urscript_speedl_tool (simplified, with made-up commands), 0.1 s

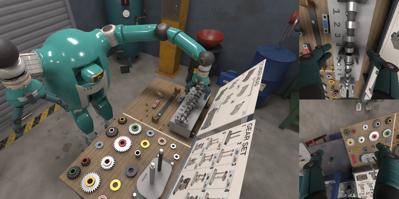R -336 425 347, 0 100 0, 69 0 73, 126, tips 0 -75 146, 12 74 147, -12 74 147. L 276 658 723, 0 100 1, 85 1 -52, 89, tips 0 53 146, 12 -52 147, -12 -54 147. Base. Camera 1629, 1 70 72, 100 -1 0

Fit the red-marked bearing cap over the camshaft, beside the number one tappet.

right: speedl(in_tool([0.000, 0.000, 0.000, 0.00, 0.00, 0.00]), a=5)
right: rq_move(0)
right: set_thumb([0.000, 0.000, 0.000])
right: set_index([0.000, 0.000, 0.000])
right: set_middle([0.000, 0.000, 0.000])
left: speedl(in_tool([-0.056, -0.147, -0.087, -0.02, 0.00, 1.04]), a=5)
left: rq_move(57)
left: set_thumb([0.000, 0.000, 0.000])
left: set_index([0.000, 0.000, 0.000])
left: set_middle([0.000, 0.000, 0.000])
set_base([0.000, 0.000, 0.00])
